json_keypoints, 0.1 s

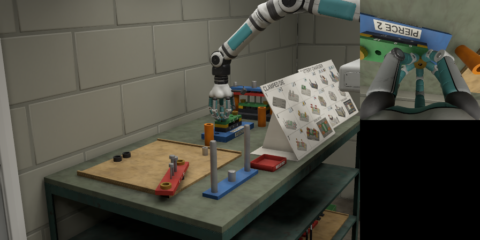R 739 -56 87, 1 0 -100, 65 76 1, 19, tips 0 -16 143, 17 -4 145, 11 14 145, -11 14 145, -16 -7 145. Base. Camera -250 1588 544, 58 -78 -23, -81 -59 -4
{"arm": {"points": [738.8, -56.7, 207.1, 726.9, -71.0, 87.0, 752.0, -41.4, 87.2], "thumb": [0.0, -16.1, 143.3], "index": [16.7, -3.7, 144.6], "middle": [11.4, 14.1, 145.1], "ring": [-11.0, 14.2, 145.1], "little": [-15.8, -6.8, 144.5]}, "base": [0.0, 0.0, 0.000]}

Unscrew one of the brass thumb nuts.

{"arm": {"points": [740.4, -56.4, 209.8, 733.1, -83.9, 89.6, 748.1, -27.5, 90.0], "thumb": [0.0, 17.2, 112.8], "index": [-30.2, 6.7, 90.5], "middle": [-19.1, -25.7, 89.1], "ring": [19.7, -25.0, 88.1], "little": [27.4, 16.8, 90.5]}}
